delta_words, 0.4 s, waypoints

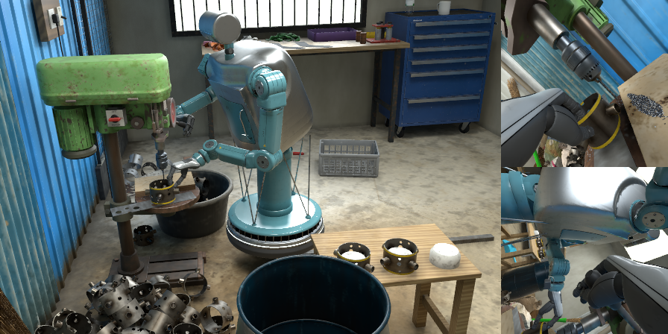R -318 690 2092, -2 51 -86, 60 -68 -42, 0, tips 15 53 119, 24 44 124, 4 45 124. L -355 834 1843, -40 88 -26, 75 47 46, 0, tips 15 -40 123, 21 -53 125, 4 -57 125. Base. Camera 897, -1 38 92, 100 4 0

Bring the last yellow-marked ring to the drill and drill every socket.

R right 1 up 3 away 4 tipaway 0t505505498i496490495m500497498 L up 1 tipaway 0 open 1t504485494i499509497m500505498 B500501500
